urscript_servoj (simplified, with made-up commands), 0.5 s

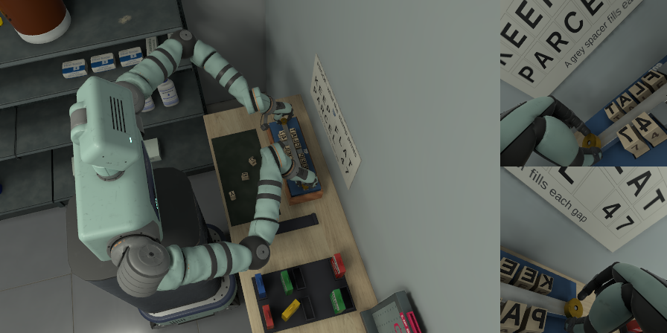R joints 61 11 -57 78 55 -124 134, 542 -5 88, 6 -4 -100, 87 -48 7, 16, tips 11 19 105, 13 58 105, 5 36 55. L joints 63 64 -76 105 53 -71 103, 544 259 88, 7 2 -100, -98 -16 -7, 11, tips 13 -22 104, 13 -54 105, 5 -37 53. Torso joints 281. Base. Camera 276 -512 1321, 7 45 -89, 97 -24 -4
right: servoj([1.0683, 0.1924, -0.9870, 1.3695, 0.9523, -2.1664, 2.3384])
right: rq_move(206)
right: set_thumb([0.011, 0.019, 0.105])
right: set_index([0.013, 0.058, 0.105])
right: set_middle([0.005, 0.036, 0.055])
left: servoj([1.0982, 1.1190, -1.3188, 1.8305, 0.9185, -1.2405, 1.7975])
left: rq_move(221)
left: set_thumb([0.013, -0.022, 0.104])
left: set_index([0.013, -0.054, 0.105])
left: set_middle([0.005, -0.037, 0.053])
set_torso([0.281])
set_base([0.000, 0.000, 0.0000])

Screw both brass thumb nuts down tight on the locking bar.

right: servoj([1.1187, 0.5553, -1.1654, 1.6005, 0.9302, -1.2223, 1.2639])
right: rq_move(192)
right: set_thumb([0.012, 0.016, 0.104])
right: set_index([0.013, 0.061, 0.105])
right: set_middle([0.005, 0.037, 0.062])
left: servoj([1.0978, 1.1212, -1.3183, 1.8319, 0.9185, -1.2399, 1.7974])
left: rq_move(255)
left: set_thumb([0.014, -0.035, 0.101])
left: set_index([0.015, -0.040, 0.101])
left: set_middle([0.005, -0.038, 0.054])
set_base([0.000, 0.000, -0.0003])
